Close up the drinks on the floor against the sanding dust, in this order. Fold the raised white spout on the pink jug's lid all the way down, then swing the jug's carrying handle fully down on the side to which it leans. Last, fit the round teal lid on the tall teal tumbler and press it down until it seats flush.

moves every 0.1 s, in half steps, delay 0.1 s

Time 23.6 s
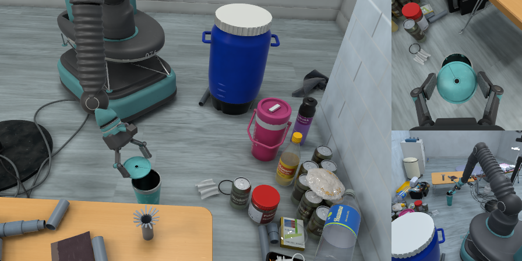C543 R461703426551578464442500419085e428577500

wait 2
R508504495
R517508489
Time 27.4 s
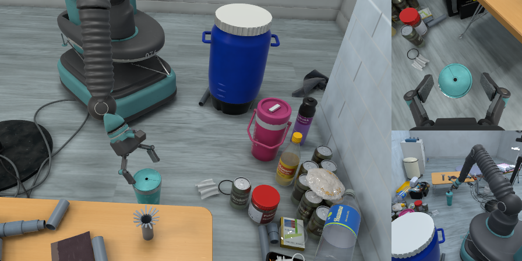C543 R466698419551578463442500419096e430576501

R474434490
R485458494
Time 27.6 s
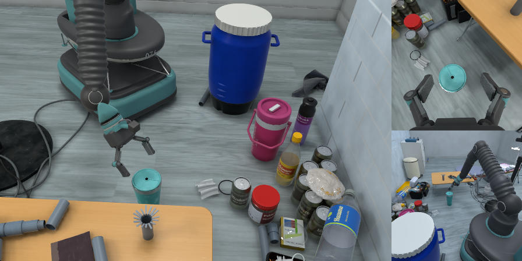C543 R462690418551578463442500419096e428571504

R494482498
hold
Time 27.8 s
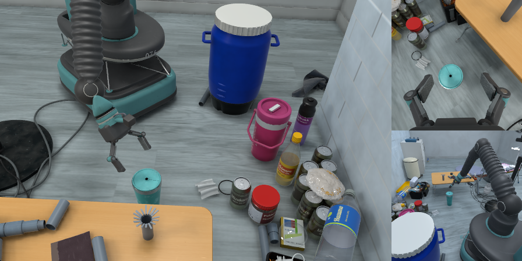C543 R461686418551578463442500419096e428570504

hold
hold
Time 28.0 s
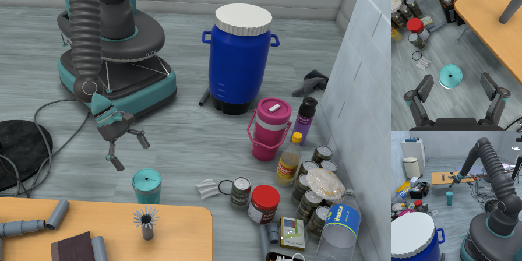C543 R461686418551578464442500419096e428570504

hold
hold
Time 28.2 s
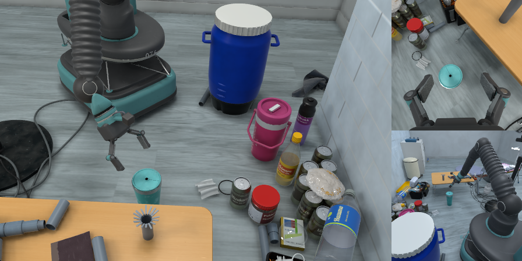C543 R461686418551578464442500419096e428570504

hold
hold
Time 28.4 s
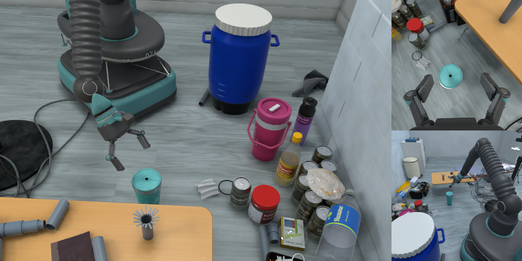C543 R461686418551578464442500419096e428570504

hold
hold
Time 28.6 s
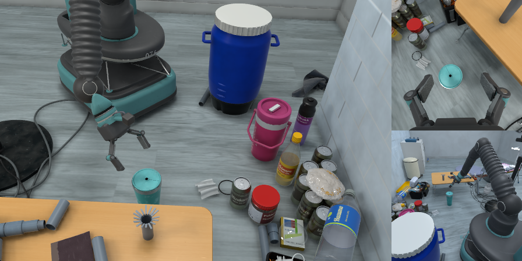C543 R461686418551578464442500419096e428570504

done
